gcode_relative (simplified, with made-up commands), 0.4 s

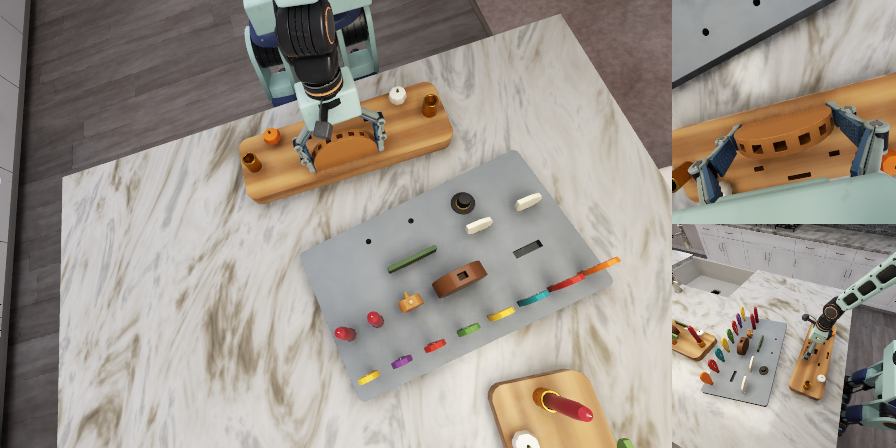R 439 40 45, 18 1 -98, 9 -100 0, 129. Camera 811 76 700, -33 -11 -94, 16 97 -17

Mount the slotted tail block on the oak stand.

G91 G1 X0.1 Y0.0 Z1.2 A0.0 B0.0 C0.0 S138.0
